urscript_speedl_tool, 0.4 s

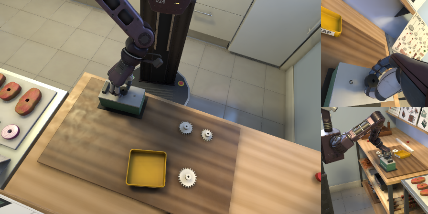R -75 565 364, 0 100 0, -70 0 -71, 24, tips 13 20 104, 20 56 105, 6 57 105, -8 33 49, -18 33 44. Base. Camera 665, 8 88 47, 100 -9 0

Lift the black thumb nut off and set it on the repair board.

speedl(in_tool([0.000, -0.002, -0.010, 0.00, 0.00, -0.35]), a=5)
rq_move(226)
set_thumb([-0.001, -0.010, 0.004])
set_index([0.001, 0.003, 0.000])
set_middle([0.000, 0.000, 0.000])
set_ring([0.000, 0.002, -0.002])
set_little([-0.001, 0.002, -0.002])
set_base([0.000, 0.000, 0.000])
